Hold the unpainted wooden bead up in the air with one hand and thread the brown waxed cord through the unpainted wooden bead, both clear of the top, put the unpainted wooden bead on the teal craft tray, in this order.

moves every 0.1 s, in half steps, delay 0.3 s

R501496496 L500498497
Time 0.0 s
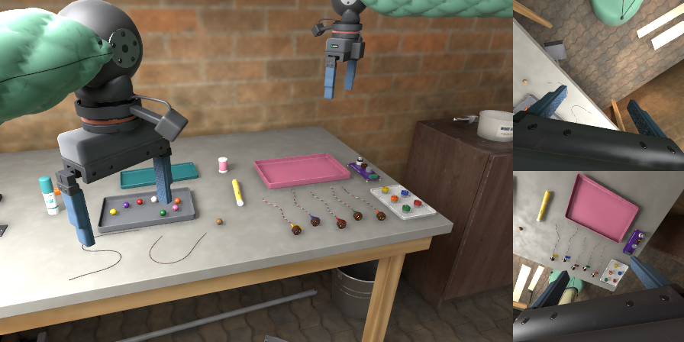C527 R554552467500600500559500581110e671496418 L459566346500600500441500419110e403524234

hold
R502498497 L502498497
Re488486506 L502498497e501500508
Re487480508 Le500496507
Re487474508 Le500494507
Re487474508 Le500494507
Re488472509 Le500490507
Re487468510 Le500488507
Re487464510 Le500486507
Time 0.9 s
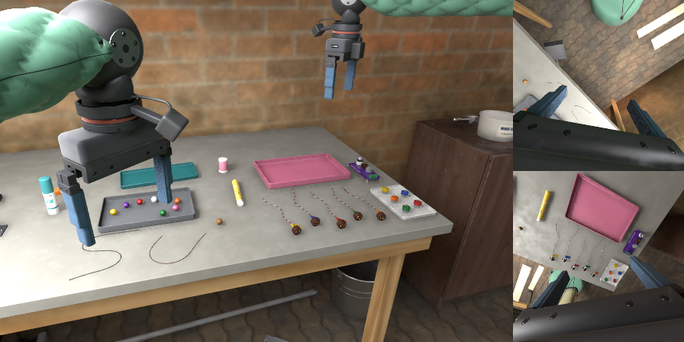C527 R554552467500600500559500581110e672495419 L459566346500600500441500419110e403523234

Re486464509 Le500486507
Re486464509 Le500486507
Re486464509 Le500488507
Re486460509 Le501486508
Re483460510 Le501486508
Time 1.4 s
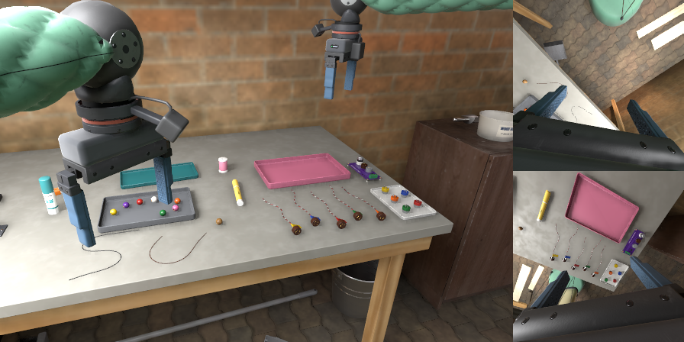C527 R554552467500600500559500581110e672488420 L459566346500600500441500419110e403517233

Re483460510 Le501486508
Re483460510 Le501486508
Re483458510 Le501484508
Re483458510 Le501486508
Re481462509 Le501488508
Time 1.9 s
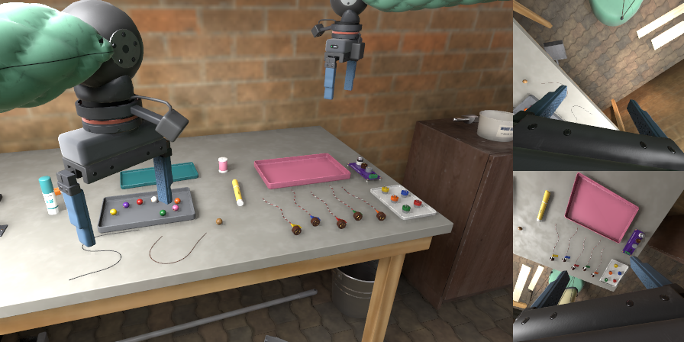C527 R554552467500600500559500581110e672482421 L459566346500600500441500419110e402513233

R502494497e481466509 L500496497e501492508
Re482474507 Le501498508
R502492497e482476507 Le501498508
Re485484506
hold
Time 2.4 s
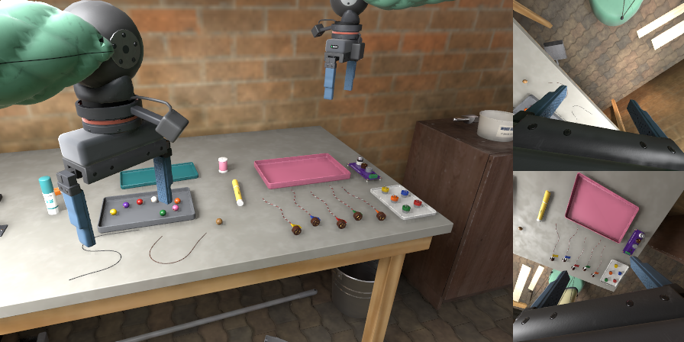C527 R554552467500600500559500581110e671475422 L459566346500600500441500419110e402509233

hold
hold
hold
R502508494508494503497 L496500502500516500496
R503522492512488507492 L491504506500532500489
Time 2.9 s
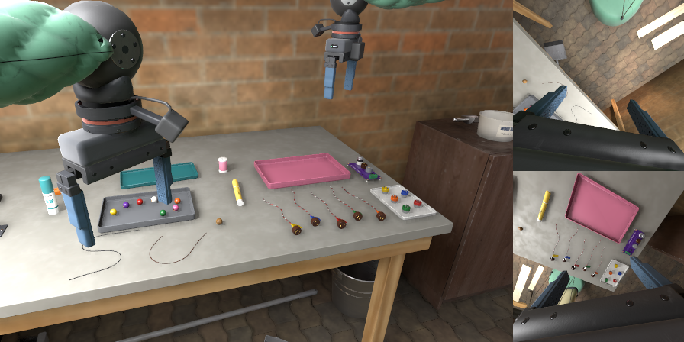C527 R553552467500600500559500581110e671475422 L459566346500600500441500419110e402508233

R504528491516484509500 L490506507500538500500
R506528492516484509500e517540498 L490504510502538501500
R506528489516484509500e511516496 L491504508502536501500
R501530488519482511492e508494493 L490506507500538500493
R495534486521478515500e510476490 L487506508500540500500
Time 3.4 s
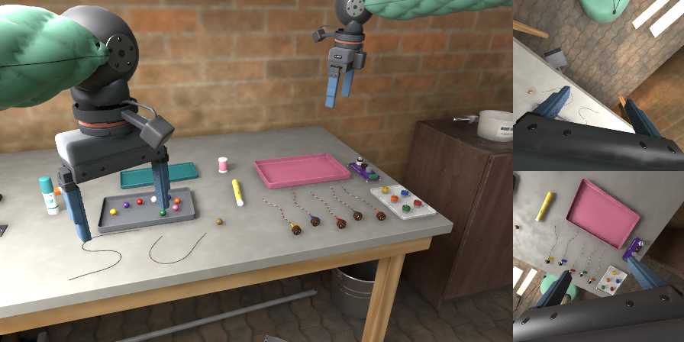C527 R553557466495599509551495586102e675483422 L457567348500600500425500434099e403508234

R494542485521474518500 L487506508501542498500
R493548482523472519492 L487508510500544500492
R481556476522468524500 L485510514500552500500
R464564468521462525492 L481512519500564500493e505502521
R452554464511462516500 L481514519500564500500
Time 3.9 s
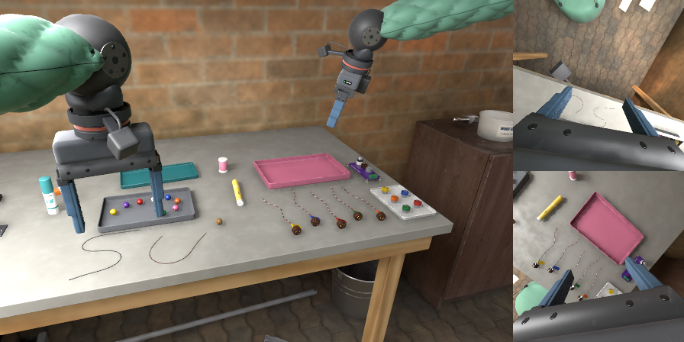C527 R552568464479595523535486593086e680478418 L454570351500600500406500465084e403509235

R447538463500468500500 L484510515502558501500
R446528465496472492492 L483510512502554501493
R449520465496474489500 L484508511500550500500
R451512466496474489500e470704510 L487508510500546500500
R449508467496474489492e448688509 L488506509500546500493
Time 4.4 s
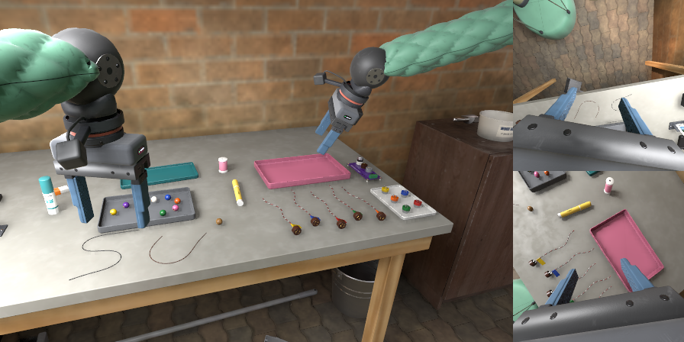C527 R541582456461590522507479598070e680487419 L449573356500600500402500519070e403510238

R439510465495470486500 L484508511502554501500
R428516459496466485492 L481512516503564500492e506506522
R421520459498462483500 L479514519501568498500e507502525
R416522455499460482494 L477514518500572500493
R421526456500460480500 L480514517500574500500
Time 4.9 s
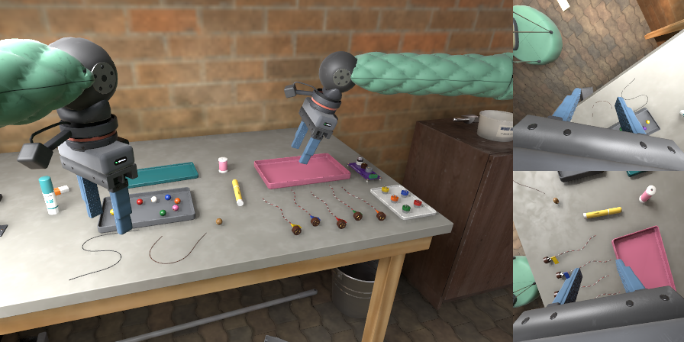C527 R527587447468594508479485597054e672531422 L445576360500600500421500562055e404511240

R427530458501460481500 L480514517502574501493
R428536459503460480500 L481514519502576501500
R430542463504462481500 L479514519502574501493e509504529
R433544466505462484500 L479512519500572500500
R443542470506466485500 L480510517500570500496
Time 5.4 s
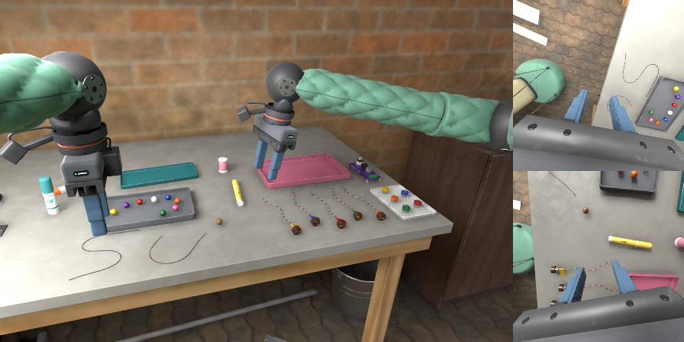C527 R505595437483599498444492582048e642558426 L439581365500600500477500597041e405512243

R456534475505474486500 L485512514500560500500
R469524482504480491500 L487508510502548501500
R484510491502488497500 L492502507502530501500
R496502495
hold
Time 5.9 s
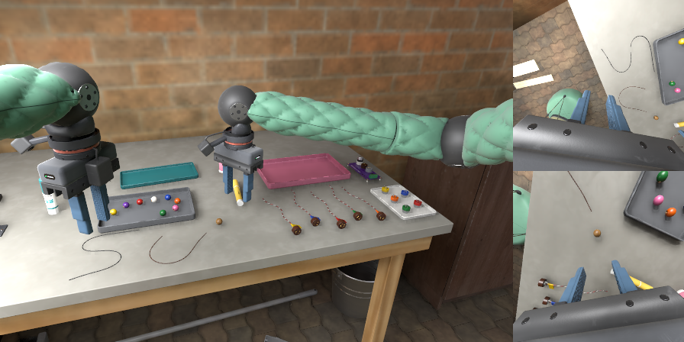C527 R490606429499600499421500561048e618567426 L434585370500600499537501593030e406512248

hold
L500498497
hold
hold
hold
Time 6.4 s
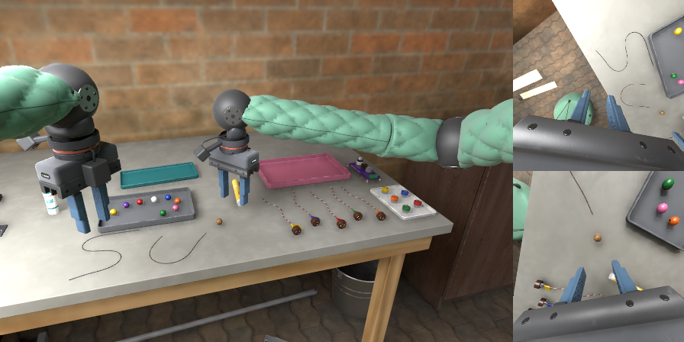C527 R489607429499600500419500559048e615568425 L433586371500600500545500589030e406513248

L501496496
R502492494 L502494494
hold
hold
hold
R490504487500506500494
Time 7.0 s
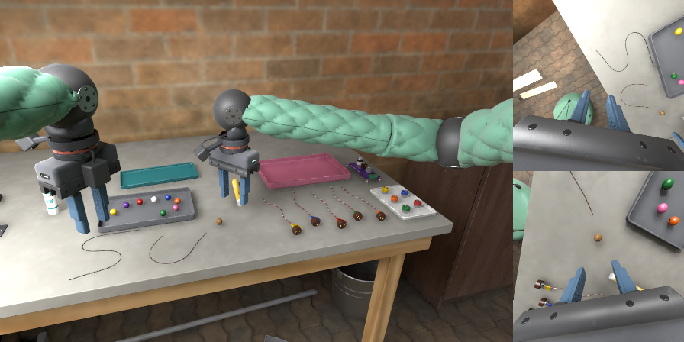C527 R489607428499600500419500559048e615568425 L433586371500600500545500589030e406513248

R476512475500514500482
R461522461500520500500
R457528458501524498490
R466534465501518498500
R483536480502510501500
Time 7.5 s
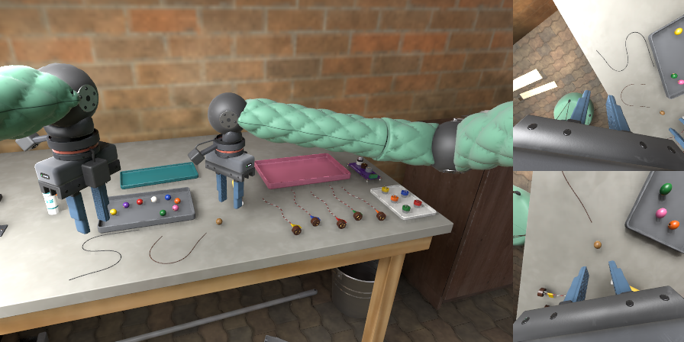C527 R486609425499600500423500564030e612570424 L433586371500600500545500589030e406513248

R494530491
R501520496 L502494497
hold
R500500497
hold
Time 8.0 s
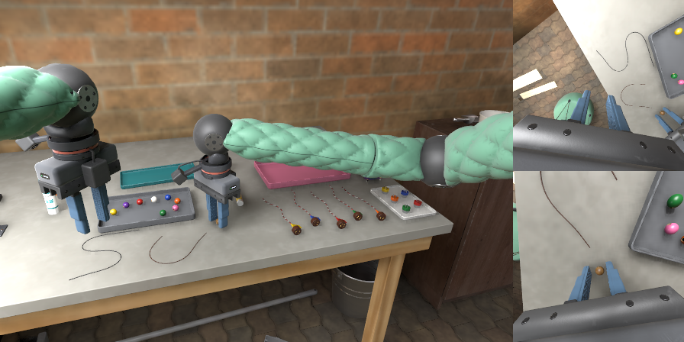C527 R480618420500600500431500572028e606577420 L433586371500600500545500589030e406513248

hold
hold
hold
R502496501
hold
R502496501500502500500
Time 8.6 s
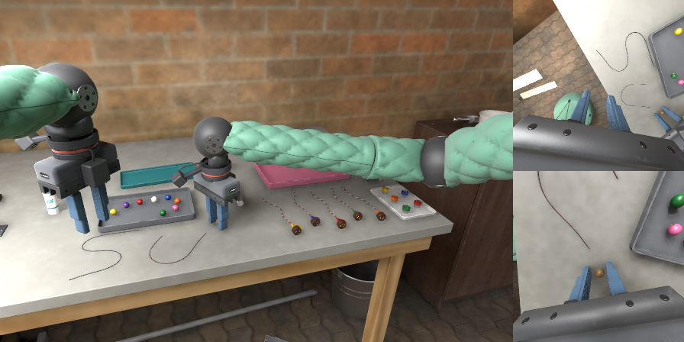C527 R479619419499600500431499572028e606577420 L433585371500600500545500589030e406513248

R501496498500502500472
hold
hold
hold
hold
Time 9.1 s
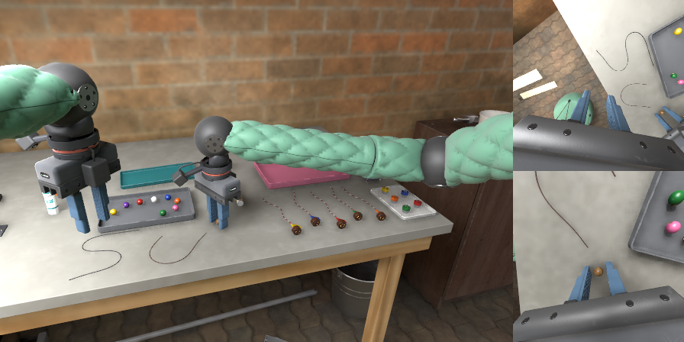C527 R480619420499600500431500573028e606577420 L433585371500600500545500589030e406513248

hold
R500494497 L503498500500502500497
R500478497 L512498507500510500497e507502520
R501456498498502499500 L525496516500522500500e513502537
R504436495490516493500e469480512 L545496531500536500496e517506550
R505422494479532485500e459458525 L562502541500550500491e525512563
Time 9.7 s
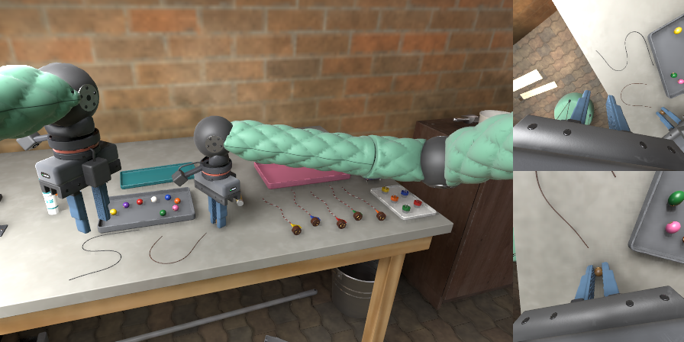C527 R480619420499600500431500573015e606577420 L434585371500600500547500589027e406513248

R502408494470546480500e457426541 L570514550500560500500e531516573
R498396499461556479500e463400550 L575528553501566498500e538524580
R489396514457560481500e469404545 L572544551501568498500e540532577
R478398533454564485500e472416534 L567556547502570501500
R469410549452564491500e475454517 L557568540502570501500
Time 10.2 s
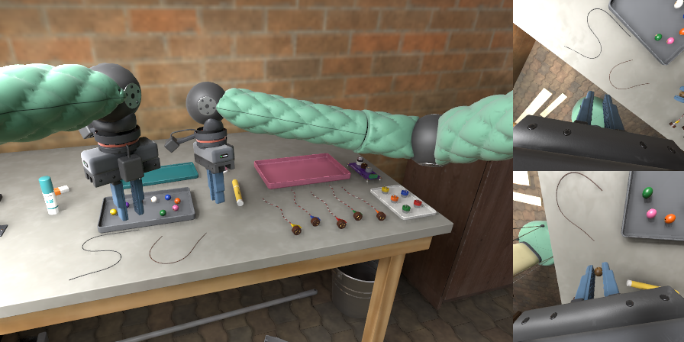C527 R480600419508598483453519586015e601567426 L448588382500600499579501562018e411513260

R462418561452562497500e475484504 L552576534501568498500
R456426567452562504500 L543578527501564498500
R454432568456562509500 L533566522502556501500
R458440563459556512500 L525548513502542501500
R463444557466550512500 L518532509502528501500
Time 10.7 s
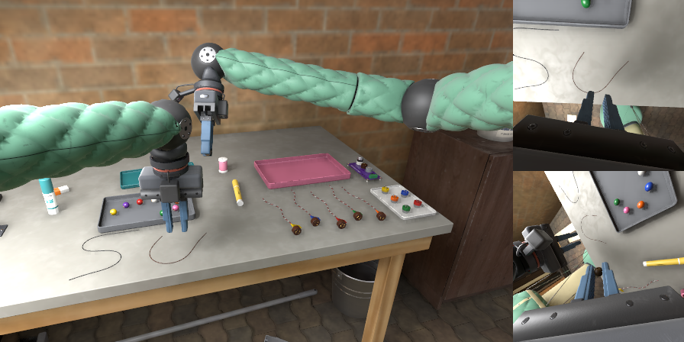C527 R472577431495581441506559580015e598549434 L463606394500600499600500503018e420521277

R471456543476538512500 L508516503501514498500
R479468529484526511500e483524490
R488482513491514506500
L500496497502500501500
hold
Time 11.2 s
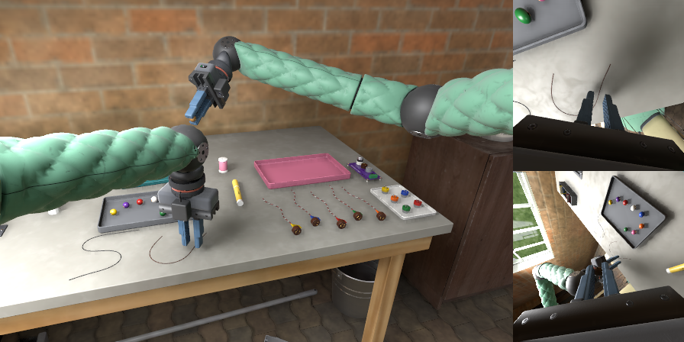C527 R463563447459557429528582550015e598552433 L468617398500600499597500474018e425528283

R501498498502500501500
L502496497
hold
hold
L500496497
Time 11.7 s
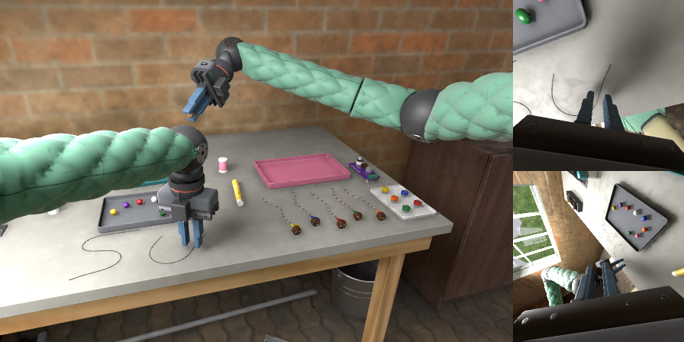C527 R461562448456555429529584546015e598554432 L468617398500600500597500474018e425528283

R501496496
R499496494 L497496498
hold
L500496497
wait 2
L501498498
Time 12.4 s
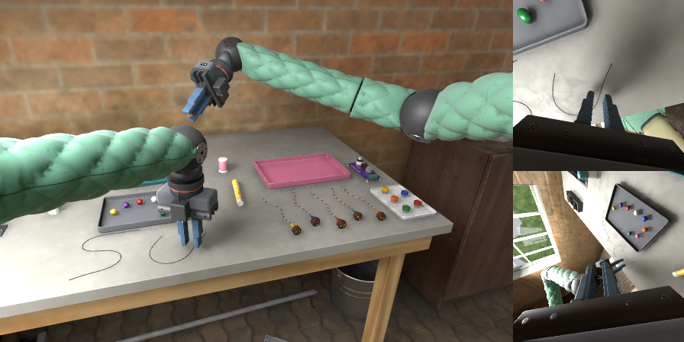C527 R461562448456555429529584546015e598554432 L468616398500600500597500474018e425528282

L503502500500502500500
L503504502
L505504504
L505504504500502500500
L503506502
L502506501
L501506498
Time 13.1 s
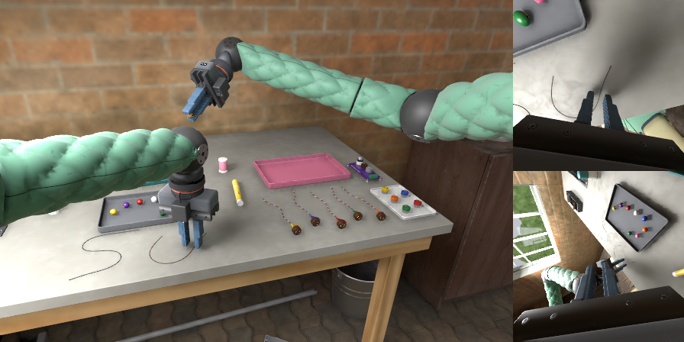C527 R461562448456555429529584546015e598554432 L468618399500600500596500473018e426529283

L501506496
L501508496
L501496496
hold
hold
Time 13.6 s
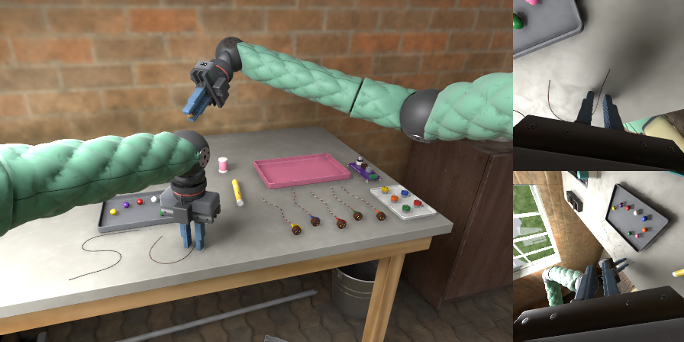C527 R461562448456555429529584547015e598554432 L469619399500600500596500472018e426530284

hold
hold
hold
R501496496 L500496497500500500497
hold
